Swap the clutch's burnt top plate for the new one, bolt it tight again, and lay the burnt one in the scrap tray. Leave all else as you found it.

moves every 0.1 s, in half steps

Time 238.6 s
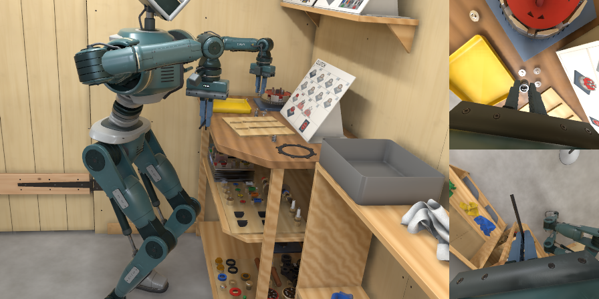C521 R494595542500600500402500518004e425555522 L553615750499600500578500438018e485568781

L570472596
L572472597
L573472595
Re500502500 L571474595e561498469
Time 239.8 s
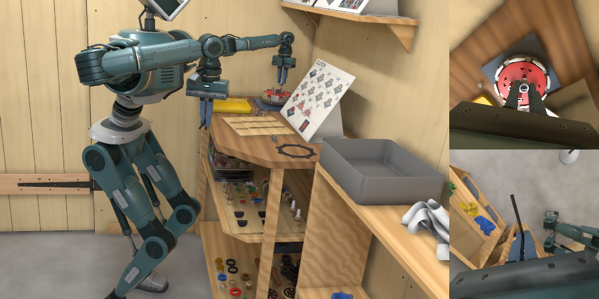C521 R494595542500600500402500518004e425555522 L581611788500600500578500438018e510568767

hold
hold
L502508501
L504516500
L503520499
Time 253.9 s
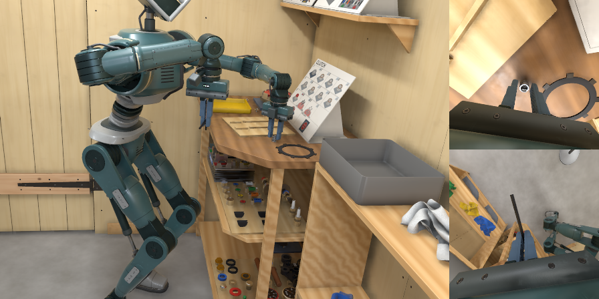C521 R494595542500600500402500518004e425555522 L559636645500600500578500438022e536582716

hold
hold
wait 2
L500498500
L500488500
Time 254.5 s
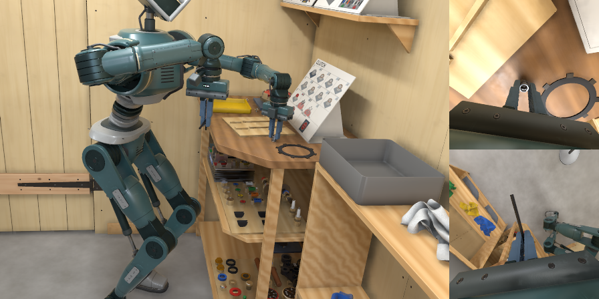C521 R494595542500600500402500518004e425555522 L559636645500600500578500438018e536582716

L500472500
L500454504
L501442513
L505446545
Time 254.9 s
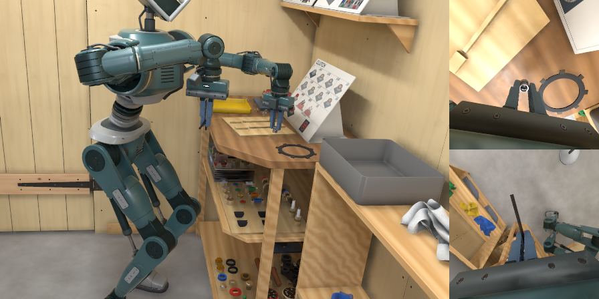C521 R494595542500600500402500518004e425555522 L559625647500600500578500438018e536578718

L508460579
L511474604
L511482615
L511484619
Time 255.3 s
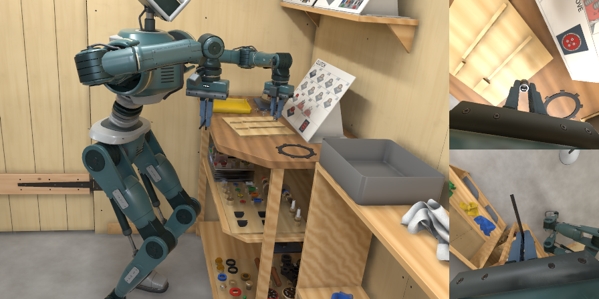C521 R494595542500600500402500518004e425555522 L562620670500600500578500438018e532575735

L513486620
L513488620
L513488620
L510486621
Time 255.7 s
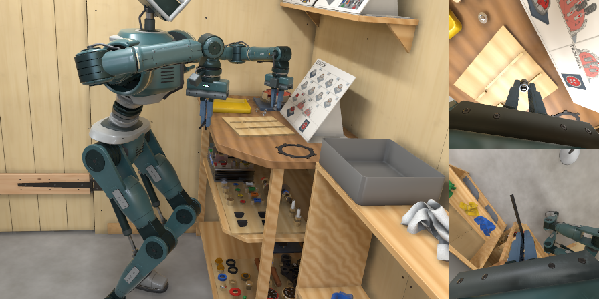C521 R494595542500600500402500518004e425555522 L564617696500600500578500438018e522574753

L510486621
L513486620
L514486618
L512486618500500500500
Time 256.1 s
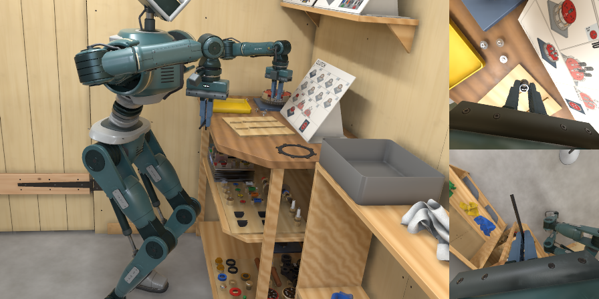C521 R494595542500600500402500518004e425555522 L567614718500600500578500438018e510572766

L511486619
L512486622
L513486620
L513486620
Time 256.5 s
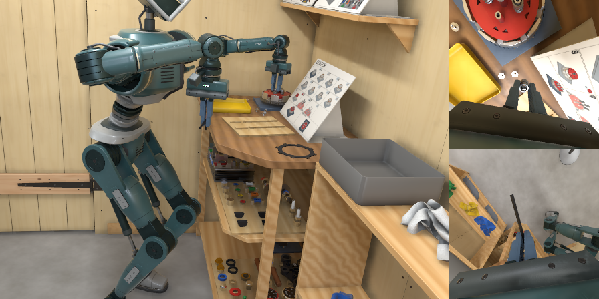C521 R494595542500600500402500518004e425555522 L569611744500600500578500438018e501571773

L512486618
L510486610
L510488600
L509494582
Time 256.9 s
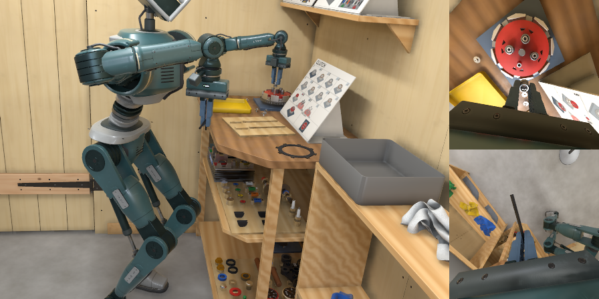C521 R494595542500600500402500518004e425555522 L571608770500600500578500438018e498570775

L509502562
L505512535
L503520514
L501516503500498500500
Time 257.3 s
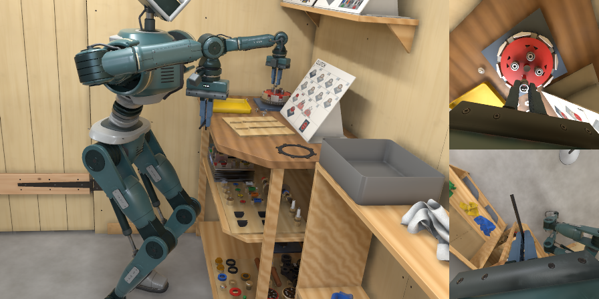C521 R494595542500600500402500518004e425555522 L572611777500600500578500438018e499570774

hold
hold
hold
L500508500
L499516502
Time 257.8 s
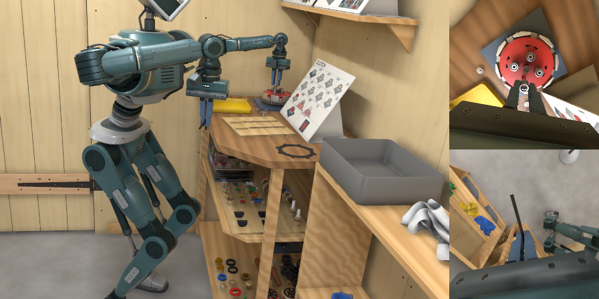C521 R494595542500600500402500518004e425555522 L572612777500600500579500438018e499570774

L499520502
L500520500
L501520498
L500520500e496496505
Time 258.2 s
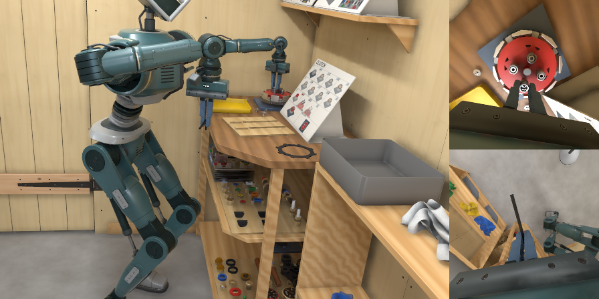C521 R494595542500600500402500518004e425555522 L572617777500600500579500438018e498571775

L500520500
L500516500
L500510500
hold
hold
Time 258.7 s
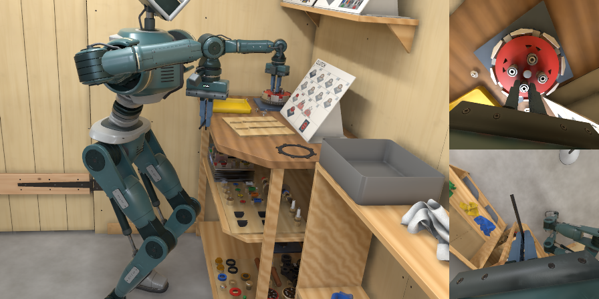C521 R494595542500600500402500518004e425555522 L572619777500600500579500438018e498570775

L500500500500500500510
L500498500500500500506
L500496500
L500494500
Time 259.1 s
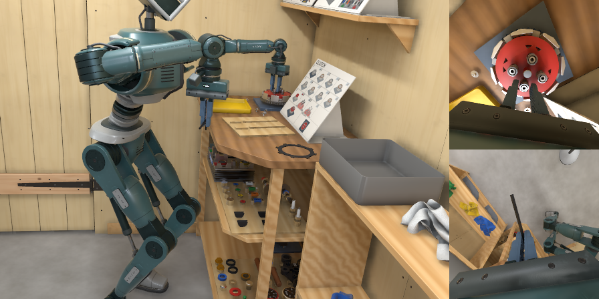C521 R494595542500600500402500518004e425555522 L572619777500600500579500438024e498570775

L500486500
L500476500
L500460496
L496454488
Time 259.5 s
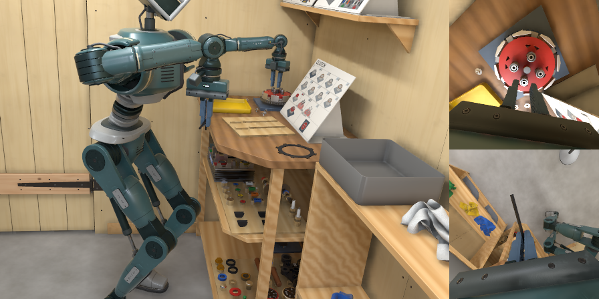C521 R494595542500600500402500518004e425555522 L572612776500600500579500438024e498570775

L488480462500502500500
L476514438
L470540422
L468550415500502500500
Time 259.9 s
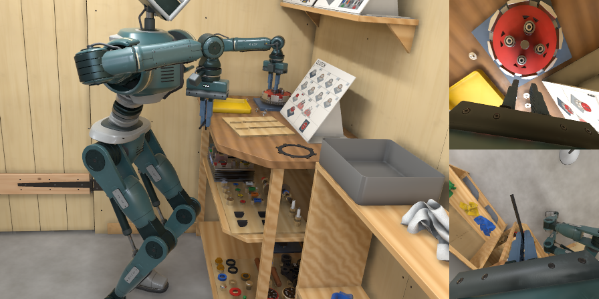C521 R494595542500600500402500518004e425555522 L568615765500600500578500438024e495570777

L469552418
L472546426
L477536441
L483528452
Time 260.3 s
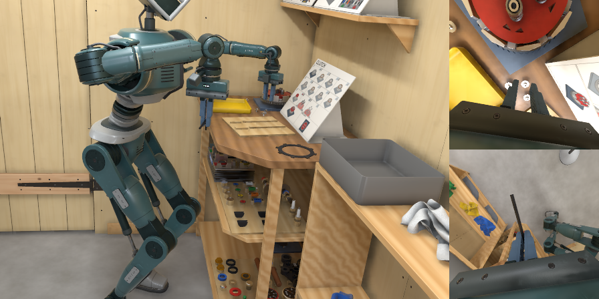C521 R494595542500600500402500518004e425555522 L562625748500600501578500437024e493570778

L489520465
L490516476497502501500
L494508489
L499502497500500500500
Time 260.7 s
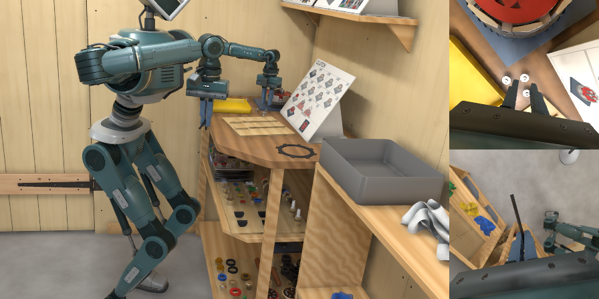C521 R494595542500600500402500518004e425555522 L560628744500600500577500436024e493571777

hold
hold
L504510502500492500500
L505520504500484500500
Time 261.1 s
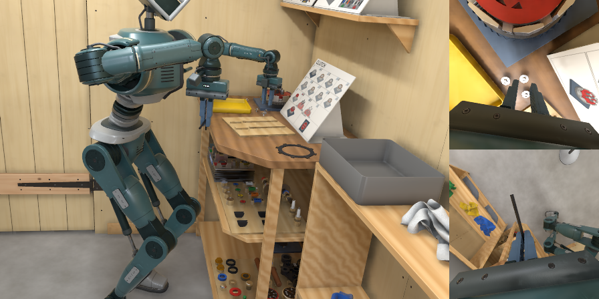C521 R494595542500600500402500518004e425555522 L561629744500600500580500440024e493571777

L503526503500488500500
L500526500
L498526499
L500522500
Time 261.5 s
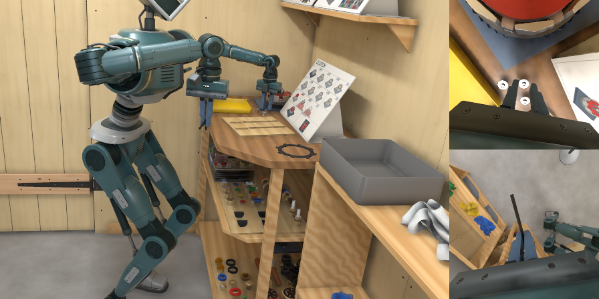C521 R494595542500600500402500518004e425555522 L561634744500600500582500443024e494572777

L500514500
hold
hold
hold
L500500500500500500476
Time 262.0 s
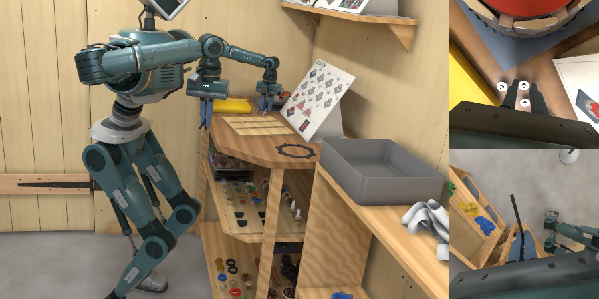C521 R494595542500600500402500518004e425555522 L561636744500600500582500442024e494572777

hold
hold
hold
L500500500
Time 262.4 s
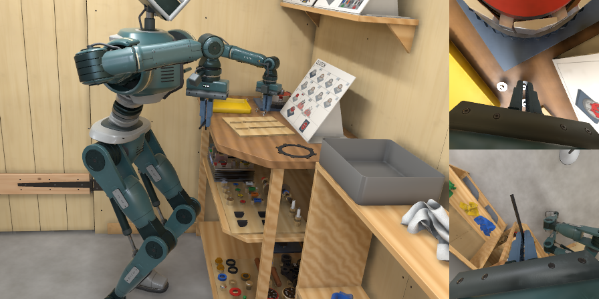C521 R494595542500600500402500518004e425555522 L561636744500600500582500443008e494572777

hold
hold
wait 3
L500492500
L500478500
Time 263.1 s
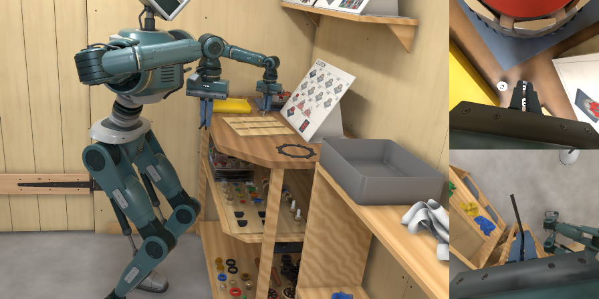C521 R494595542500600500402500518004e425555522 L561634744500600500582500442008e494572777

L500460500
L501442503
L505434509500496500500
L510440517500490500500
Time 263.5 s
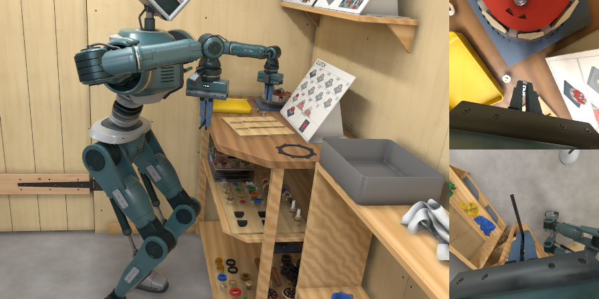C521 R494595542500600500402500518004e425555522 L562622745501600500583499444008e493571777

L513456521499468502500
L512474518499432502500
L511484515500408500500
L511488515503400499500
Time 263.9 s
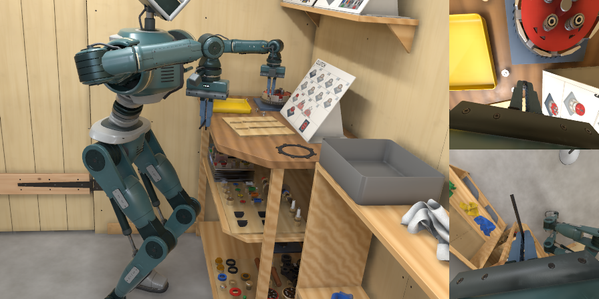C521 R494595542500600500402500518004e425555522 L564617749500600500600500492008e495570777

L510488517502398501500
L510490517500398500500
L512490518500398500500
Re499500502 L511490520500398500500e505492498
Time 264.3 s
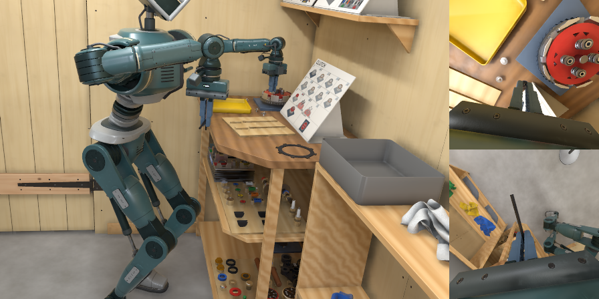C521 R494595542500600500402500518004e425555522 L566614753500600500578500563008e496571776

L513490521500400500500
L515490521501398498500
L515492521502398501500
L514492523500398500500
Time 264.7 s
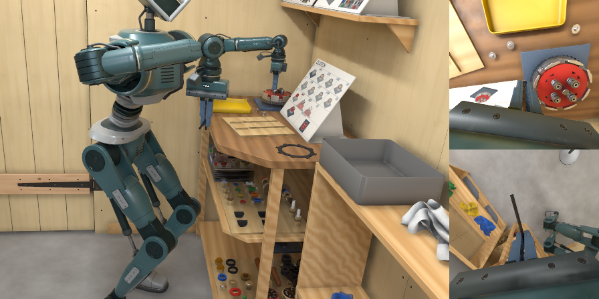C521 R494595542500600500402500518004e425555522 L570612758500600500514500599008e497570775

L514492523500398500500
L514492523500400500500
L514492523502400501500
L514492523502398501500
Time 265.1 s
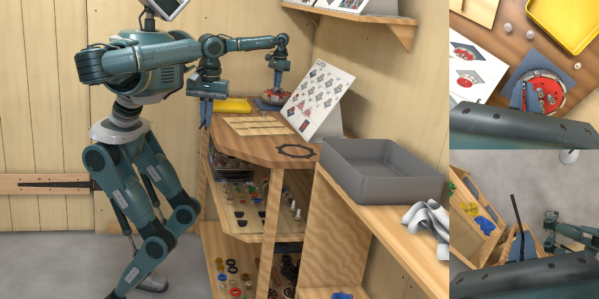C521 R494595542500600500402500518004e425555522 L572611763500600500443500582008e499570774

L514490523500398500500
L514490523500398500500
L515492521500398500500
L517492522500398500500
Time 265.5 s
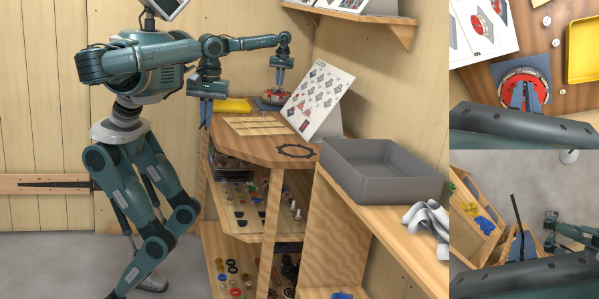C521 R494595542500600500402500518004e425555522 L576609768500600500402500521008e502570772

L516490524502398501500e516494492
L514490523502398501500e515492491
L514492523500398500500e514494488
L515492521500400500500e516498487
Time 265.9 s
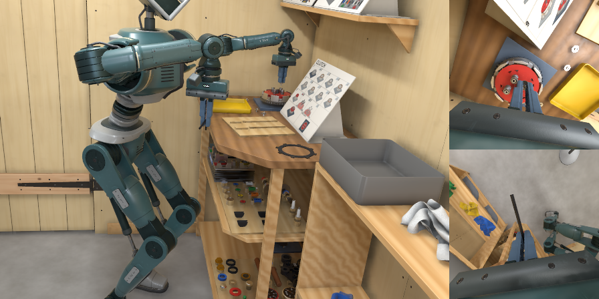C521 R494595542500600500402500518004e424554522 L579607773500600500415500448008e506569770

L513492521500400500500e516498487
L512496518502398501500e512496488
L512502518502408501500
L512512518501430498500
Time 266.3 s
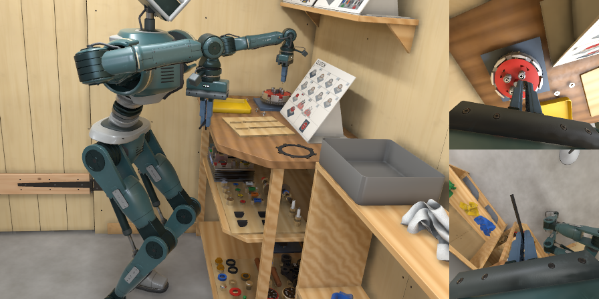C521 R494595542500600500402500518004e424555522 L582607777500600500467500406008e509568767

L509522515501456498500
L503528508500480500500
L500522500
L500510500
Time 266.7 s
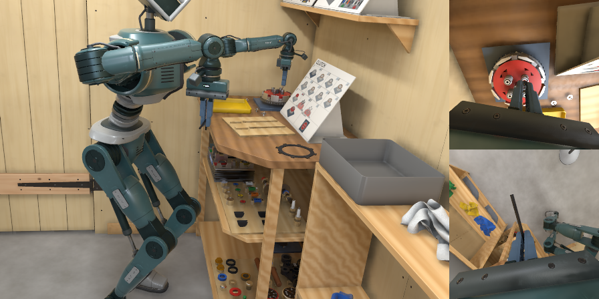C521 R494595542500600500402500518004e424555522 L582611778500600500481500402008e509569767

hold
hold
hold
L501508498500496500500
L501516498500490500500
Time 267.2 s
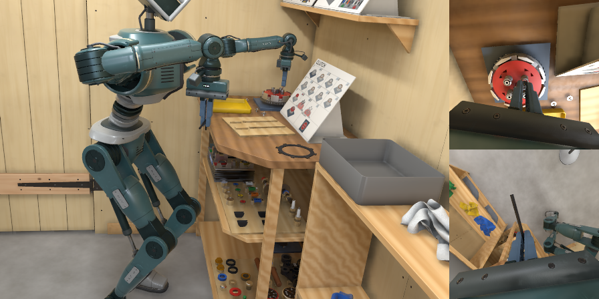C521 R494595542500600500402500518004e424555522 L582612778500600500483500402008e509570767

L501520498
L500516500
L500510500
hold
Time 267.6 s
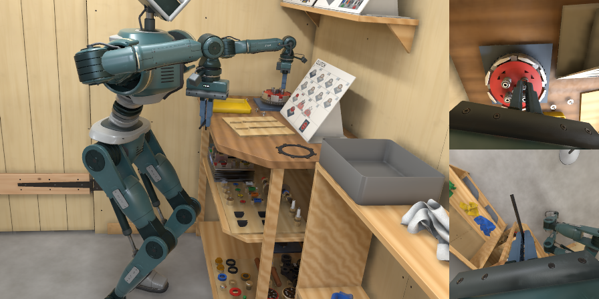C521 R494595542500600500402500518004e424555522 L582615778500600500485500401008e509571767

hold
L500502500500546500500
L500502500500592500500
L500502500500612500500
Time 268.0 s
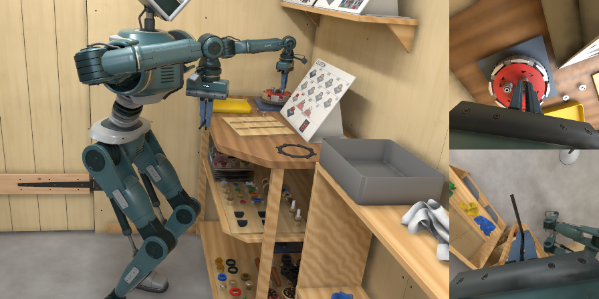C521 R494595542500600500402500518004e424555522 L582615778500600500445500416008e509571767

L500502500500612500500
L500502500500612500500
L502502501500614500500
L502502501498614499500
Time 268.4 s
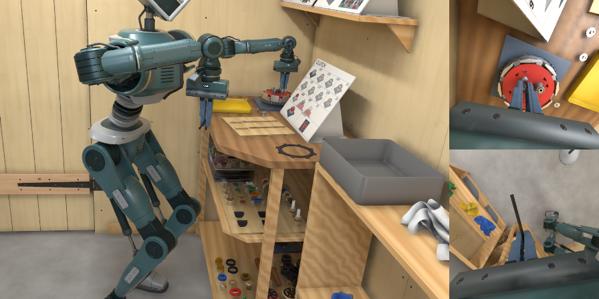C521 R494595542500600500402500518004e424555522 L582615777500600500401500484008e509571767

L502502501498614499500
L502502501501612498500
L502502501501612498500
L504502502501614498500
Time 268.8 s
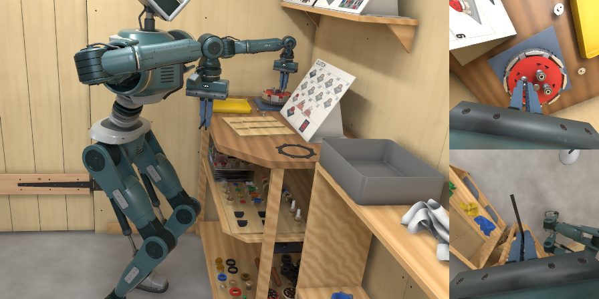C521 R494595542500600500402500518004e424555522 L582615777500600500422499562008e509571768

L504502502498614499500
L504502502498614499500
L504502502499612497500e498494504
L504502500499612497500
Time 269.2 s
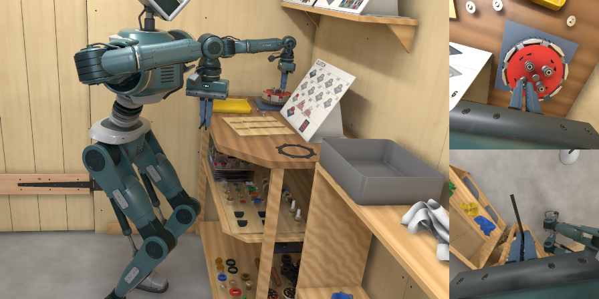C521 R494595542500600500402500518004e424555522 L582615778499600500493500600008e509570767

L504502500499614497500
L504502500501614498500
L504502500499614497500
L504502500499614497500
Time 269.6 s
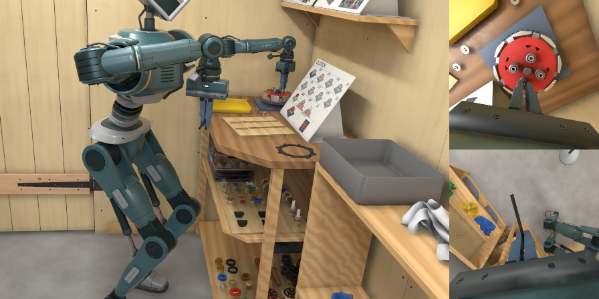C521 R494595542500600500402500518004e424555522 L582615778500600500570500572008e509570768

L504502500499614497500
L503502497501614498500
L503502497500614500500
L503502497498614499500
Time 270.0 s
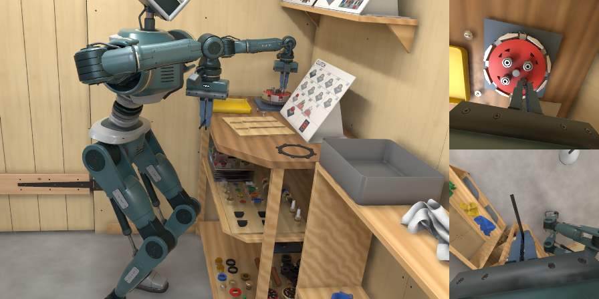C521 R494595542500600500402500518004e424555522 L582615778500600501600500496008e509570768

L503502497498612499500
L503502497498614499500
L501502498498614499500
L501502498498614499500
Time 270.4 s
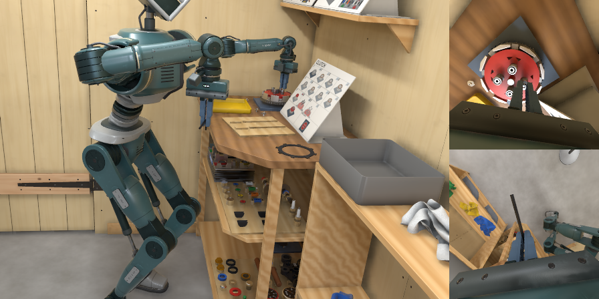C521 R494595542500600500402500518004e424555522 L582615778500600500565500424008e509570768

L501502498500606500500
L501502498500568500500
hold
hold
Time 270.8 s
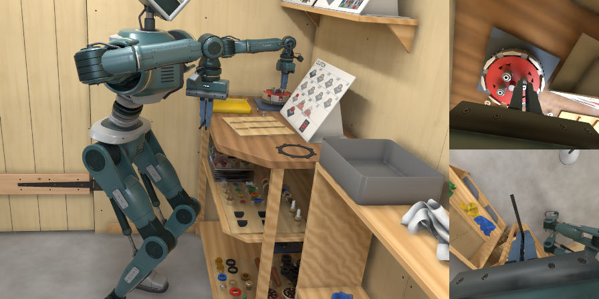C521 R494595542500600500402500518004e424555522 L582615778500600500529500404008e509570768

hold
L501500498500500500510
L501500498500492500508e499494502
L500500500500452500500e498494504
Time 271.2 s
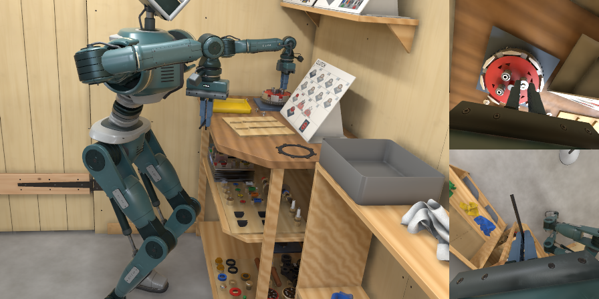C521 R494595542500600500402500518004e424554522 L582615777500600500535500406016e509570767

L499498502500406500500
L500498500500386500500
L500500500500382500500
L500502500500382500500
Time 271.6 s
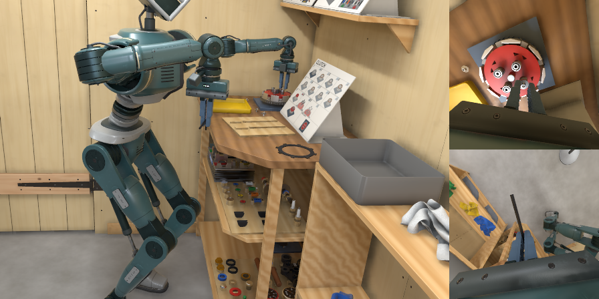C521 R494595542500600500402500518004e424555522 L582615778500600500593500462016e509570768

L500500500500382500500
L500500500500380500500
L500500500500380500500
L500500500500382500500
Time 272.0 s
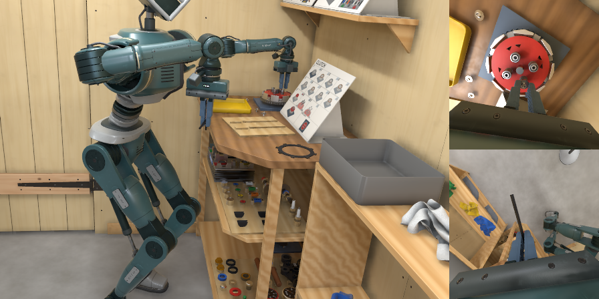C521 R494595542500600500402500518004e424555522 L582615778500600500588500547016e509570768

L500500500500382500500
L500500500500382500500
Re500502500 L500500500500382500500e500494500
L500500500500382500500
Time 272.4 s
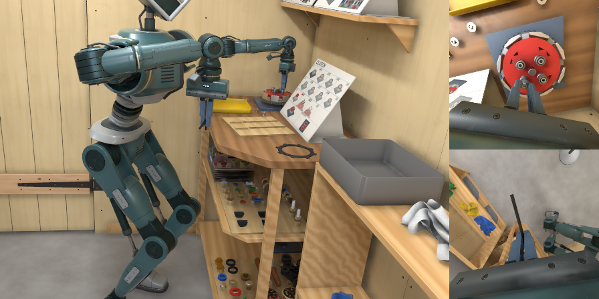C521 R494595542500600500402500518004e424555522 L582615777500600500521500598016e509570768

L499500502500380500500
L500500500500380500500
L500500500500382500500
L500500500500382500500
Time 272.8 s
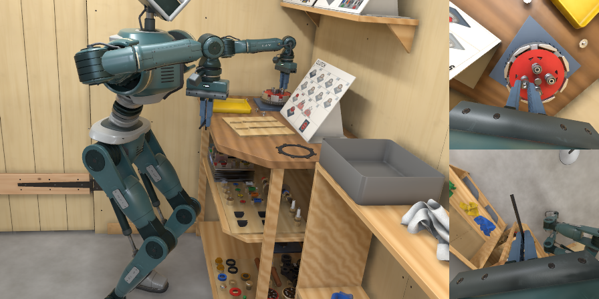C521 R494595542500600500402500518004e425555522 L582615778500600500439500579016e508570768

L500500500499382502500
L500500500499382502500
L500500500500382500500
L500500500500380500500
